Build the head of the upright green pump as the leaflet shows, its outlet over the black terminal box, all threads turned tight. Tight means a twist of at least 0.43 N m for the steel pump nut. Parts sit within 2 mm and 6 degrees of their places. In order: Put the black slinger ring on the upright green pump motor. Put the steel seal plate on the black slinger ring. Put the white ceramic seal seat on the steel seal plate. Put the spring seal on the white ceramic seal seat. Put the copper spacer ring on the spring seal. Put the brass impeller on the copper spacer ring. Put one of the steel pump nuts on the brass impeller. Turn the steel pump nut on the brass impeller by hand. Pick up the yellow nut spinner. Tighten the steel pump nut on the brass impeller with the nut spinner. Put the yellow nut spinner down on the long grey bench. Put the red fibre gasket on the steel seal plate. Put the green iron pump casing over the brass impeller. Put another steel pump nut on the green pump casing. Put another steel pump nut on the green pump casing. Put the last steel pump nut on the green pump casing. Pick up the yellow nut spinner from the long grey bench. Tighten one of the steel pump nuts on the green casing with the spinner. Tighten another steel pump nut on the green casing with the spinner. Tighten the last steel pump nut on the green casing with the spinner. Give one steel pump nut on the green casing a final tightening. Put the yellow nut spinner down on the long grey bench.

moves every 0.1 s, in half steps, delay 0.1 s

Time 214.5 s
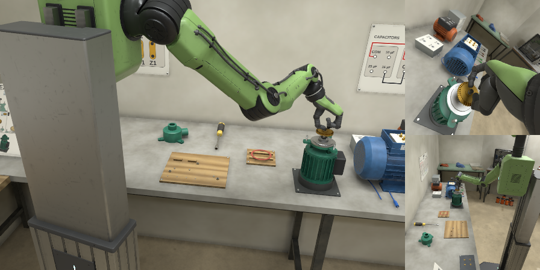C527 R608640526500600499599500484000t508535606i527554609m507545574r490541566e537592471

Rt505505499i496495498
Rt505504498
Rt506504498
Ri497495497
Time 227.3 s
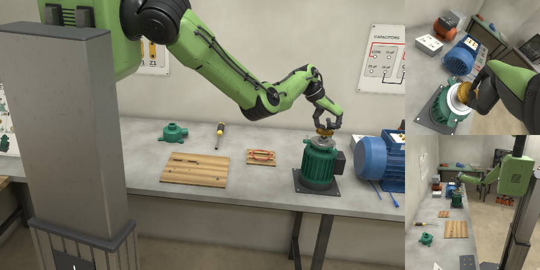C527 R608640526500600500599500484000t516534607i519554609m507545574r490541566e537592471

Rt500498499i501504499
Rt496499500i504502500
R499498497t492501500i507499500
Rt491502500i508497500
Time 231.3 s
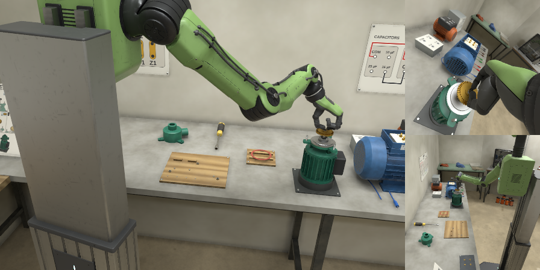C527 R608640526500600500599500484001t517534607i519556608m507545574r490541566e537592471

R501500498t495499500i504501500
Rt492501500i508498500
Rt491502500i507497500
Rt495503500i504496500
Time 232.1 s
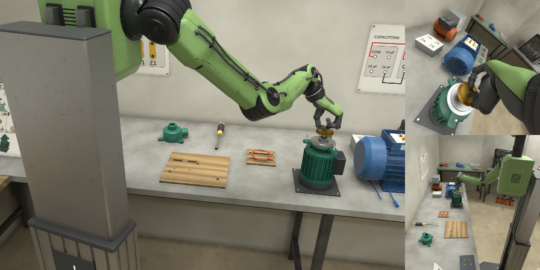C527 R608640526500600499599500484000t509537606i525553608m507545574r490541566e537592471

Rt505504498
Rt505504498
Rt506504497i497495497
R499502502i496495497
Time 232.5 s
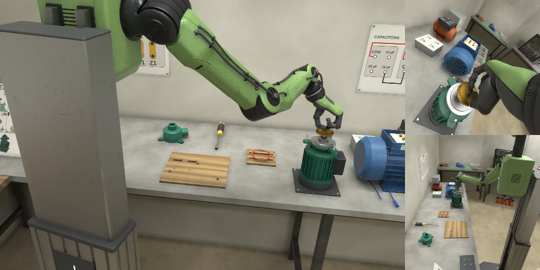C527 R608640526500600499599500484000t511536607i524553609m507545574r490541566e537592471

Rt506505497
Rt506506497i498495497
Ri499495497
Rt505507496
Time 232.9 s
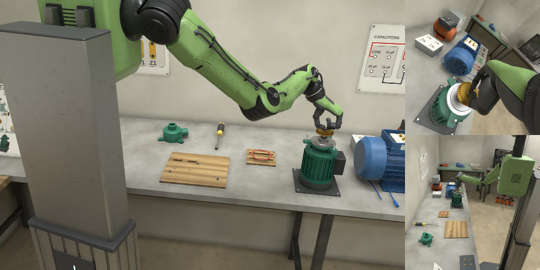C527 R608640526500600500599500484000t515534607i520554609m507545574r490541566e537592471

R499502502t502500499i499503500
Rt502498499i499505500
Rt501498499i500505500
Rt497499500i503503500
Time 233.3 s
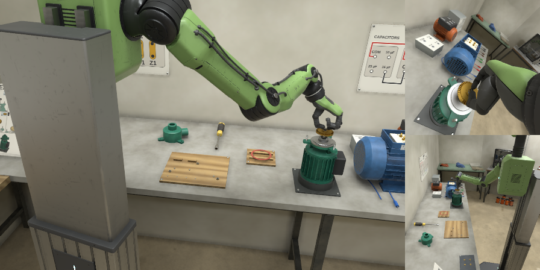C527 R608640526500600500599500484003t517533606i518557609m507545574r490541566e537592471

Rt493500500i507500500
R499498497t491502500i508497500
Rt493502500i505496500
Rt498504499i501495499
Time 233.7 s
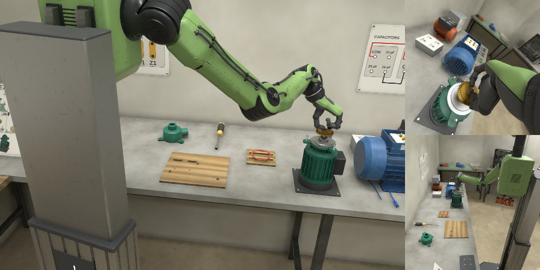C527 R608640526500600500599500484002t510534606i526557609m507545574r490541566e537592471

Rt503506499i497493498
Rt505507498i495492497
R500500500t505504499
Rt505504499
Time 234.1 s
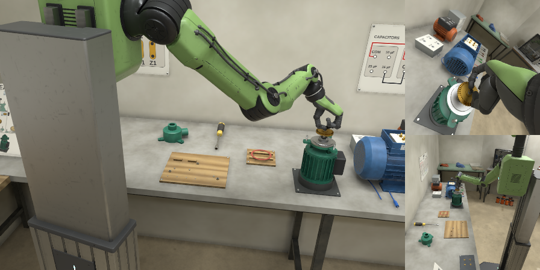C527 R608640526500600500599500484000t510537606i525553609m507545574r490541566e537592471

Ri497495497
Rt506504498
Rt506504498
Rt507504497i498495496
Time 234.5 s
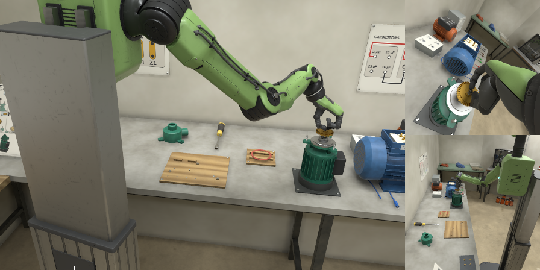C527 R608640526500600500599500484000t511537607i522553609m507545574r490541566e537592471

R499502504t507504497i497495497
Rt507504497
Rt507505498
Rt505498500i500503500
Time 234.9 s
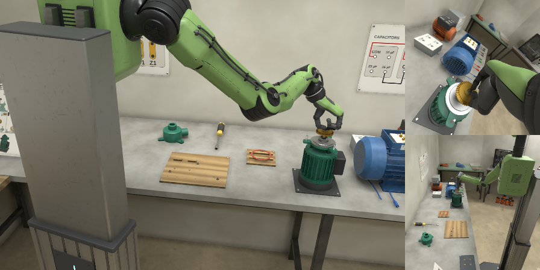C527 R608640525500600499599500484000t513536606i519553608m507545574r490541566e537592471

Rt505497500i499506501
R499500508t504497500i499506501
Rt500498499i502504500
Rt494500500i505501500
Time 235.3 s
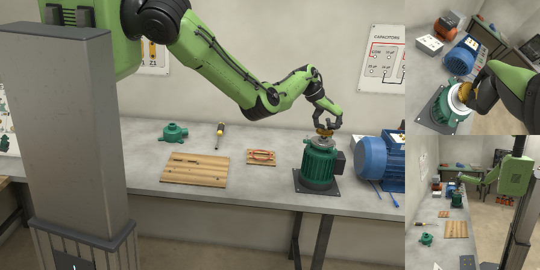C527 R608641527500600500599500484004t518533606i518558609m507545574r490541566e537592472

R500498496t491501500i508498500
Rt491502500i507496500
Rt496503500i503495499
Rt501505499i498494498
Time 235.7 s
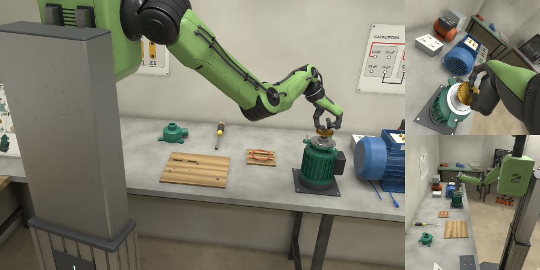C527 R608640526500600500599500484002t508534606i527556609m507545574r490541566e537592471

Rt505507499i495493498
Rt506506499i496494498
hold
Rt505504498
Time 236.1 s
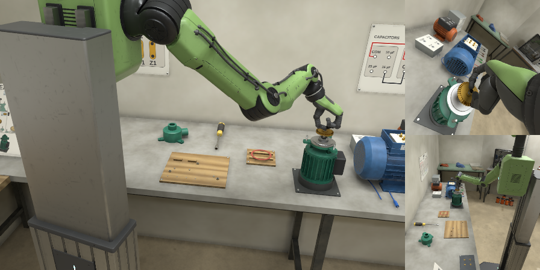C527 R608640526500600500599500484000t511537607i525553609m507545574r490541566e537592471

Rt505504498i497495497
Rt505504497
R499502502t506505497i496495497
Rt506505497
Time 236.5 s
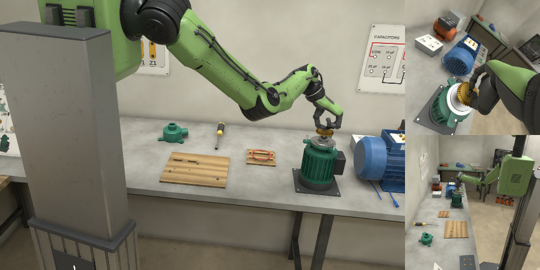C527 R608640526500600500599500484000t513535607i523553609m507545574r490541566e537592471

Ri498495497
Rt505506496
Rt503500499i499501500
Ri499503500
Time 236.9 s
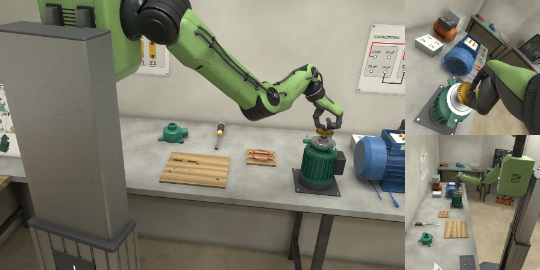C527 R608640526500600500599500484000t516534607i519554609m507545574r490541566e537592471

Rt502498499i499505500
R500502500t499498499i500505500
Rt496499500i504502500
Rt492501500i507499500
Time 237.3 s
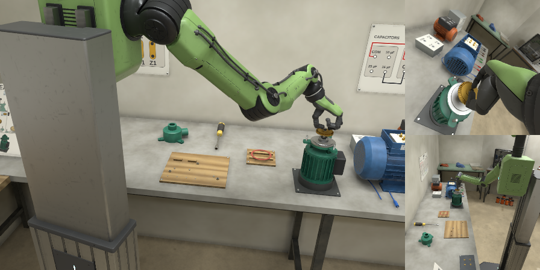C527 R608641526500600500599500484004t517532606i519559609m507545574r490541566e537592471

R501498498t491502501i508496500
Rt493503500i504496500
Rt499504500i500495499
Rt504506499i496493498
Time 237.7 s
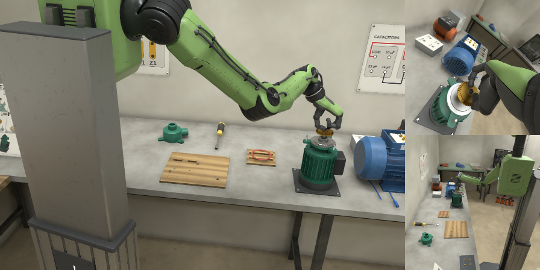C527 R608640526500600499599500484000t508535606i527555609m507545574r490541566e537592471

Rt506507498i496492497
Rt505504499i497495498
Rt505504498
Rt505504498i496496497
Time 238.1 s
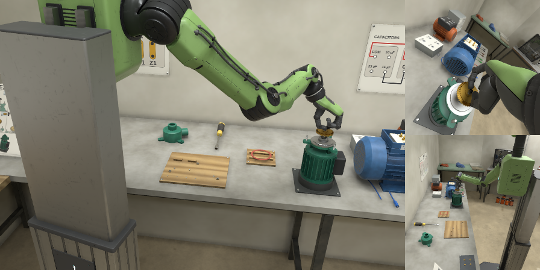C527 R608640526500600500599500484000t510537607i525552609m507545574r490541566e537592471

Rt506504497
R497502503t507504497i497496497
Ri497496497
Rt507504497
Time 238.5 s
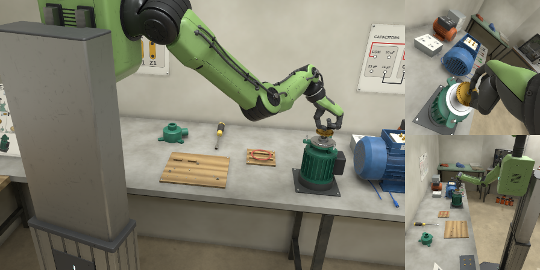C527 R608640526500600499599500484000t512537607i522553609m507545574r490541566e537592471

R498500506
Rt507504497
Rt505498500i500503501
Rt505497500i499506501
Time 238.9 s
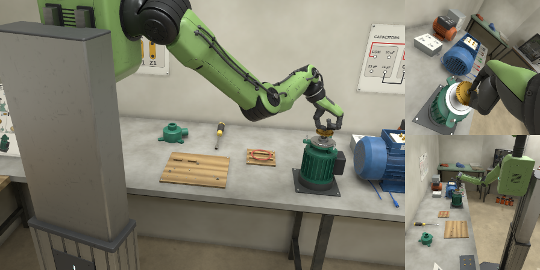C527 R608641525500600499599500484000t514536606i519553608m507545574r490541566e537592471

Ri499506501
Rt498498499i502504500
Rt493500500i506500500
R500498496t491501500i509497500
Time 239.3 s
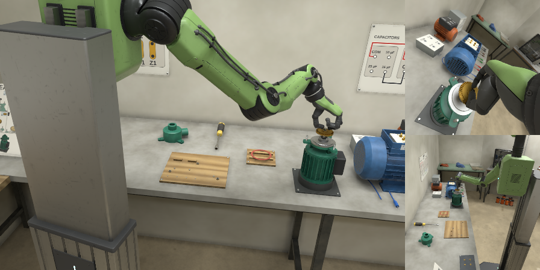C527 R608641527500600500599500484004t516533606i520559609m507545574r490541566e537592472

Rt492502500i506496500
Rt497503500i502495499
Rt502506499i497494498
Rt505508499i495492498
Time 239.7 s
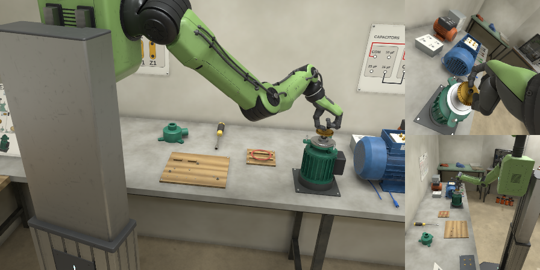C527 R608640526500600500599500484000t508535606i527554608m507545574r490541566e537592471

Rt506505499i496494498
Ri497495498
Rt506504498
hold
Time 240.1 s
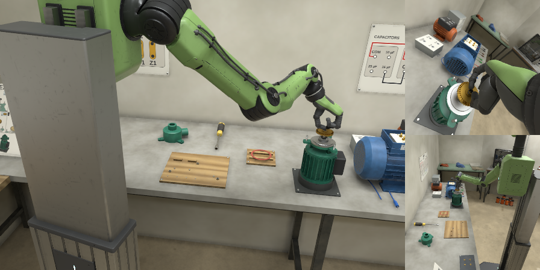C527 R608640526500600500599500484000t511536607i524553609m507545574r490541566e537592471

Rt506505497i497495496
R499502502
Rt506505496i497495496
hold
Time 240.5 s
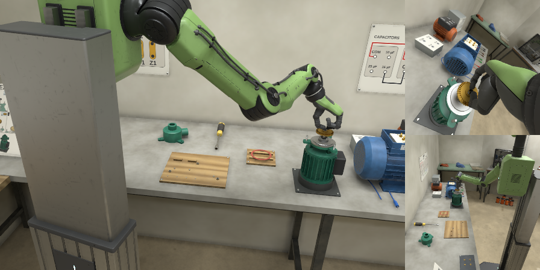C527 R608640526500600500599500484000t514535607i522554609m507545574r490541566e537592471

Rt505506497i498495497
Rt502500500i498501500
Rt502499499i499504500
R500502500t501498499i499505500
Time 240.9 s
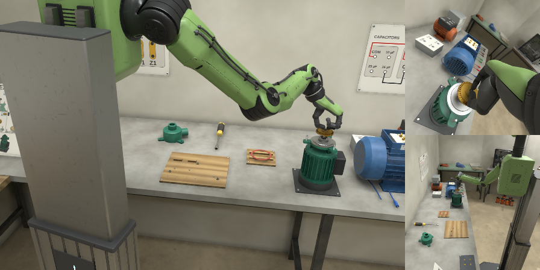C527 R608640526500600500599500484000t517534607i519554609m507545574r490541566e537592471

Rt499498499i501504500
Rt495499500i504501500
Rt492501500i508498500
Rt491502500i507497500
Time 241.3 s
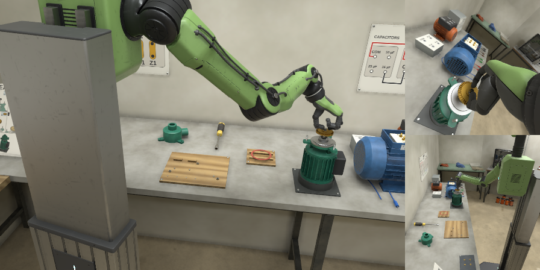C527 R608641526500600500599500484004t514532606i521559609m507545574r490541566e537592471

Rt495503500i504496500
R500500500t500505500i499494499
Rt504507499i496492498
Rt506507498i496493497
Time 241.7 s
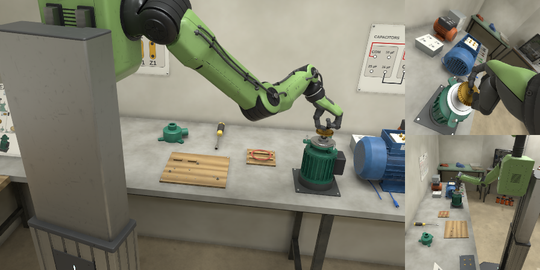C527 R608641526500600500599500484000t509537606i526553608m507545574r490541566e537592471

Rt505504499
Rt506504498i497495497
Ri496495497
Rt506504498
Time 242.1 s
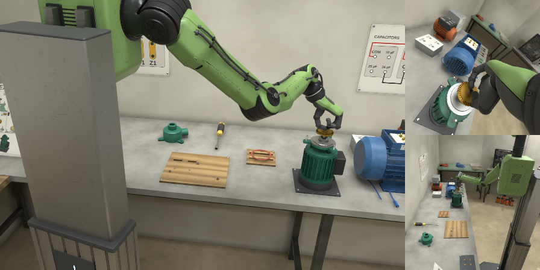C527 R608640526500600500599500484000t510537607i525553609m507545574r490541566e537592471

Rt506504497i496495496
Rt506505497i497495496
Rt506506496
hold
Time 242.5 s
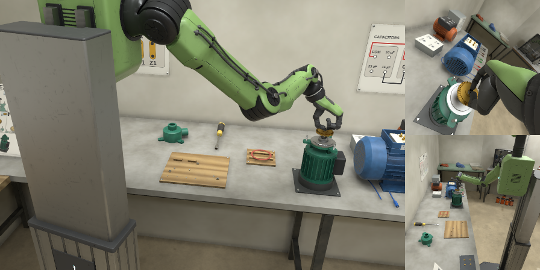C527 R608640526500600500599500484000t514535607i520554609m507545574r490541566e537592471

hold
Rt502500499i499502500
Rt502498499i499505500
Ri500505500
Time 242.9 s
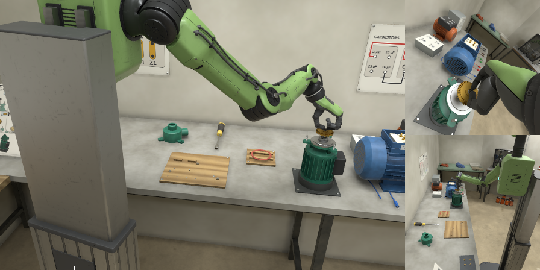C527 R608641526500600500599500484001t517534606i518556609m507545574r490541566e537592471

Rt497499500i503503500
Rt493500500i507500500
Rt491502500i508497500
Rt493502500i505496500
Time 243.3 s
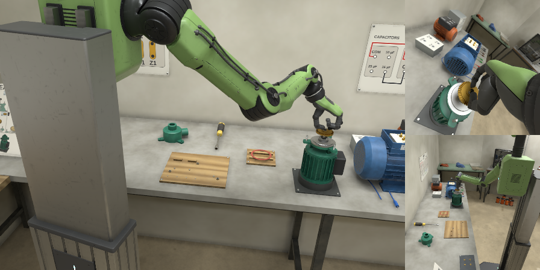C527 R608641526500600500599500484004t512533606i524558609m507545574r490541566e537592471

Rt498504500i501495499
R500500500t503506499i497493498
Rt506508498i496492497
Rt505505499i496495498
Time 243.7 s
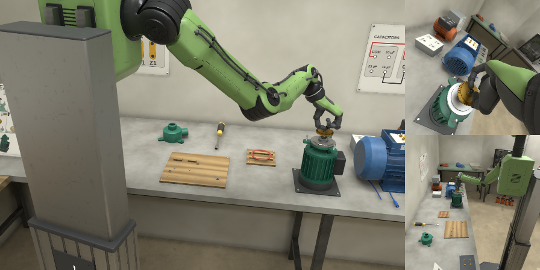C527 R608641526500600500599500484000t509537606i526552608m507545574r490541566e537592471

Rt505504499
Rt505504498
Rt506504498i497495497
Rt506504497
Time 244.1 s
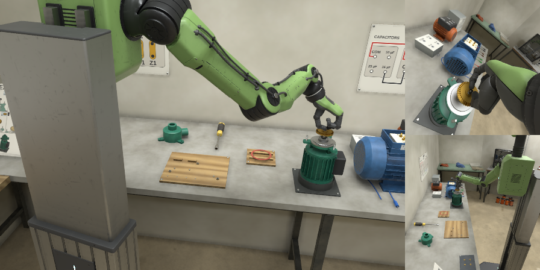C527 R608640526500600500599500484000t510537607i524553609m507545574r490541566e537592471

Rt507504497i497495496
Rt507504497
R498500506t507505497i498496497
hold
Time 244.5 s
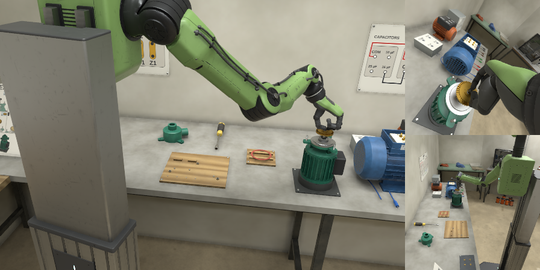C527 R608641525500600499599500484000t513536606i520553608m507545574r490541566e537592471

Rt504498500i499502501
Rt504497500i499505501
Rt504497500i499506501
Rt500498499i502504500
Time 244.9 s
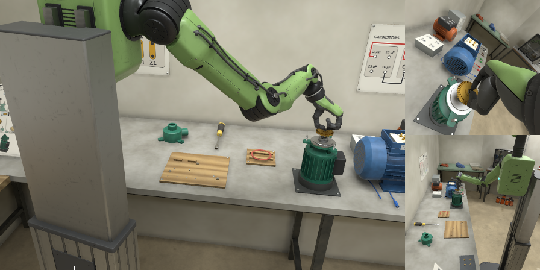C527 R608640526500600500599500484002t516534606i518556609m507545574r490541566e537592471

Rt495500500i505501500
R500500496t491501500i508498500
Rt492502500i507497500
Rt496503500i503496500
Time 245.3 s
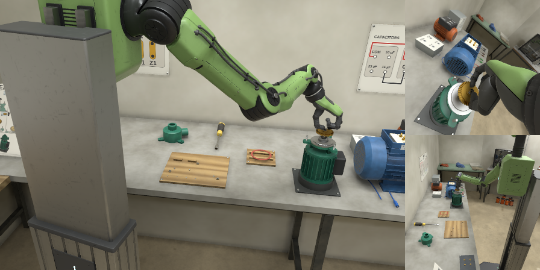C527 R608641526500600500599500484003t510533606i525557609m507545574r490541566e537592472

Rt501505499i498494498
Rt505507499i496492498
Rt506506499i496493498
Rt505504499
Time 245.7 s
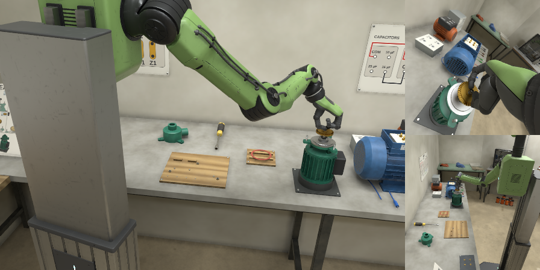C527 R608640526500600500599500484000t510537606i525552609m507545574r490541566e537592471

Rt505504498
Rt505504497i496495496
R499502502t506504497
Rt506505497i496496496
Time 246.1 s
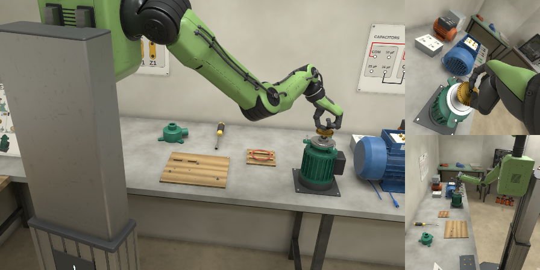C527 R608640526500600500599500484000t512536607i523553609m507545574r490541566e537592471

Rt506506497
Ri498495497
Rt505506497
Rt503500499i500501500
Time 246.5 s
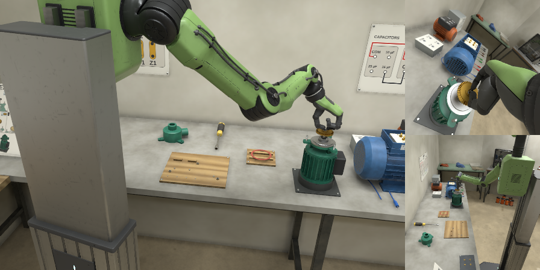C527 R608640526500600500599500484000t515535607i519554609m507545574r490541566e537592471

Ri500503500
Rt502498499i499505500
Rt499498499i500504500
Rt496499500i504502500
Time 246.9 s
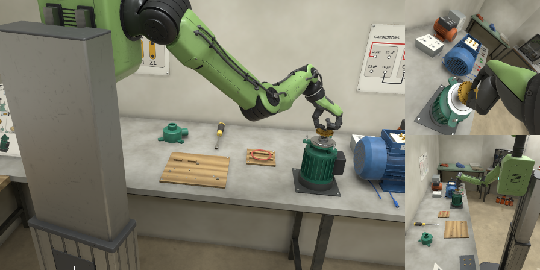C527 R608641527500600500599500484003t518533606i518558609m507545574r490541566e537592471

Rt492501500i507499500
Rt491502500i508497500
R501500498t494502500i505496500
Rt499504500i500494499
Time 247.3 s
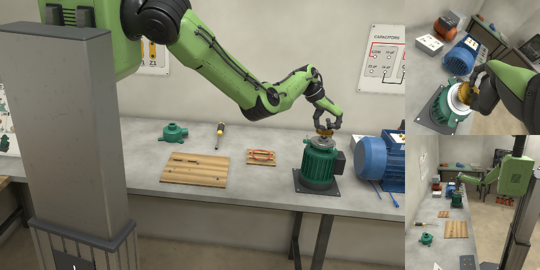C527 R608641526500600500599500484002t509534606i526557609m507545574r490541566e537592471

R500500500t504506499i496493498
Rt506508498i495492497
Rt505504499i497495498
hold
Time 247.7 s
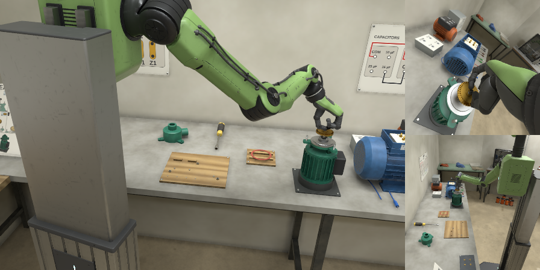C527 R608641526500600500599500484000t510537606i525552609m507545574r490541566e537592471

Rt506504498i497495497
Ri496496497
Rt507504497
Ri497495496
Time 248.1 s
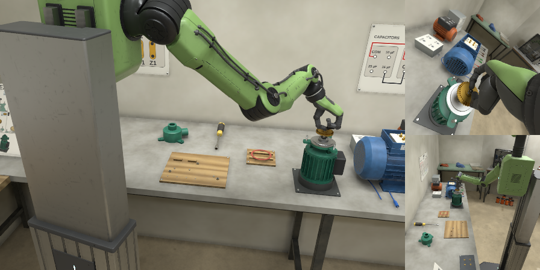C527 R608640526500600500599500484000t511536607i523553609m507545574r490541566e537592471

Rt507505497i498495497
R499500504
hold
Rt502500499i499502500
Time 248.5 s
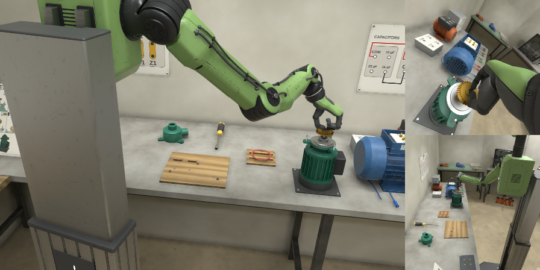C527 R608640526500600500599500484000t516534607i519554609m507545574r490541566e537592471

Rt502498499i499505499
hold
Rt498498500i502503500
R501500498t494500500i506500500
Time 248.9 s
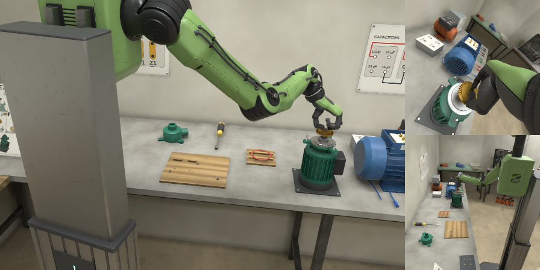C527 R608641527500600500599500484004t518533606i518558608m507545574r490541566e537592471

Rt490501500i508497500
Rt491502500i506497500
Rt497503500i502495500
R500500500t503506499i498494498
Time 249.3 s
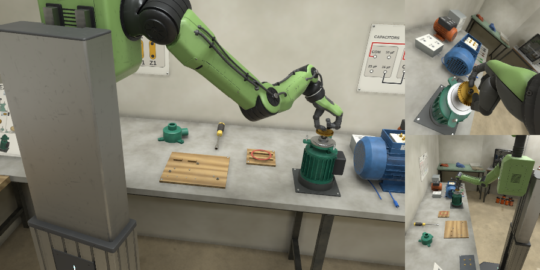C527 R608641526500600500599500484001t507534606i527556609m507545574r490541566e537592471

Rt506508498i496492497
Rt506505499i496494498
hold
Rt505504498i496495497
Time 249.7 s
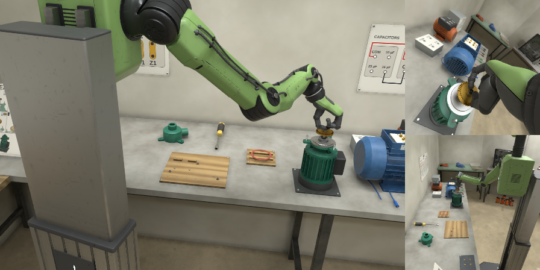C527 R608640526500600500599500484000t510537607i525552609m507545574r490541566e537592471

Rt505504498
Rt506505497i497495496
Rt506505497i497495496
Rt506505496i497495496
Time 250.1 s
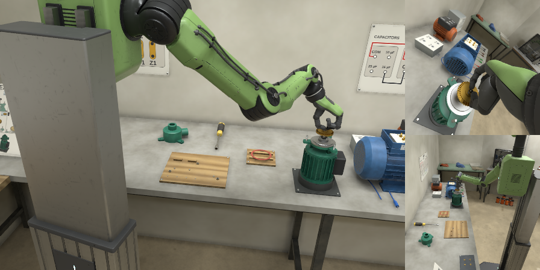C527 R608640526500600500599500484000t513535607i522554609m507545574r490541566e537592471

Rt506506497
hold
R499500502t502500499i499501500
Rt502499499i499504500
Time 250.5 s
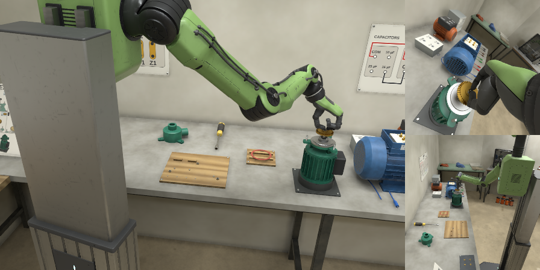C527 R608641526500600500599500484000t516534607i519554609m507545574r490541566e537592471

Rt501498499i499505500
Rt499498500i501504500
Rt495499500i505501500
R501500498t492501500i508498500
